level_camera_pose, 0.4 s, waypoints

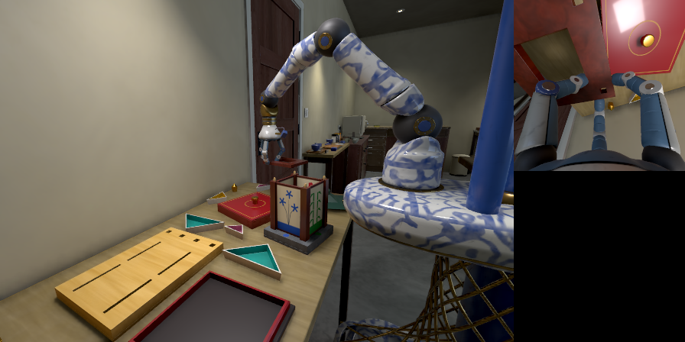R 50 179 960, -1 100 0, -99 -1 -10, 39, tips 0 -26 147, 24 14 146, -24 14 146. Base. Camera 364, -1 23 97, 100 3 0
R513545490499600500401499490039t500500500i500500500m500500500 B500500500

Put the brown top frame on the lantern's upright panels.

R513530452501600500400501494024t500516494i481489491m520488491
